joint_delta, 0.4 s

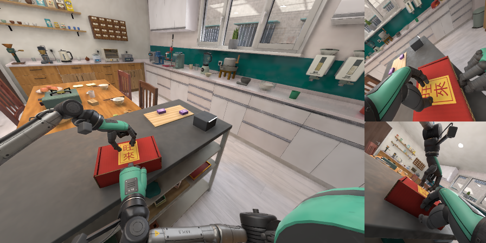R joints 26 22 -65 124 -46 -84 69, 454 -2 45, 64 -4 -77, 77 -7 64, 14, tips 15 32 125, 23 61 125, 6 62 126, -10 40 66, -22 39 60. L joints 77 24 -61 75 90 -70 -31, 571 -1 100, -6 -9 -99, -29 96 -7, 34, tips 15 -22 125, 24 -71 126, 6 -71 125, -10 -40 66, -22 -39 59. Torso joints 238. Base. Head -25 25. Camera 143 -39 462, 76 -38 -53, -42 -91 6

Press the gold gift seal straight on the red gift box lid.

R500500500500500500500499t500500500m500500500r500500500l500500500 L502466502426499505453499t500499500i500501500m500500500r500500500l500500499 B500500500
